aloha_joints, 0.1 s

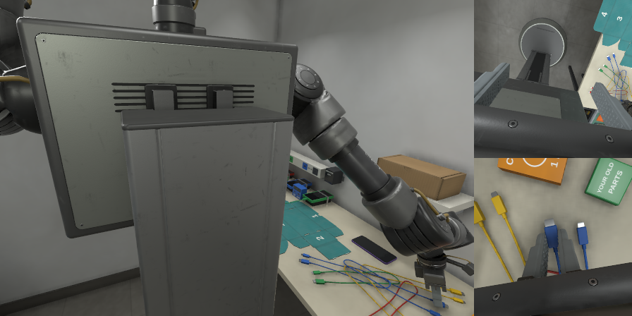R joints -42 24 69 63 -53 -53 135, -137 -718 25, -27 -16 -95, -51 86 0, 15. L joints 162 -3 -103 112 -31 57 -130, 260 -59 639, 0 0 -100, 0 -100 0, 110. Torso joints 913. Base. Camera -381 86 653, 86 -40 -32, -42 -91 3
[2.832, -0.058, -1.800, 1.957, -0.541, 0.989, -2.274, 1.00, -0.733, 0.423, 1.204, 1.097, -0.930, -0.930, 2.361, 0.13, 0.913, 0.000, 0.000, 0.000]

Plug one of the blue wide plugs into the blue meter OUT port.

[2.832, -0.059, -1.801, 1.956, -0.541, 0.989, -2.275, 1.00, -0.781, 0.459, 1.173, 1.175, -0.935, -0.931, 2.299, 0.00, 0.913, 0.000, 0.000, 0.000]
